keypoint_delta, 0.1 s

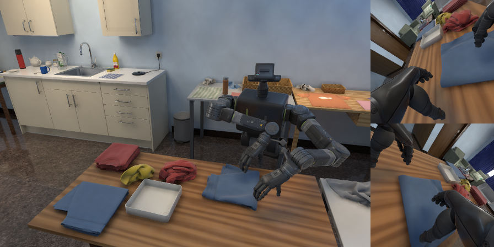R 335 749 1054, -5 100 -3, -89 -5 -46, 90, tips 15 -5 124, 21 99 126, 4 99 126, -13 100 122, -28 98 106. L 349 749 853, -5 100 0, 99 5 9, 90, tips 15 6 124, 21 -100 126, 4 -99 126, -13 -99 122, -27 -98 106. Base. Camera 843, -1 42 91, 100 2 0

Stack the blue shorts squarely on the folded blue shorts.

R498500501497499498505500502t500500500i500500500m500499500r500500500l500501499 L498500501496499499505500500t500500500i500500500m500500500r500500500l500499500 B496518478
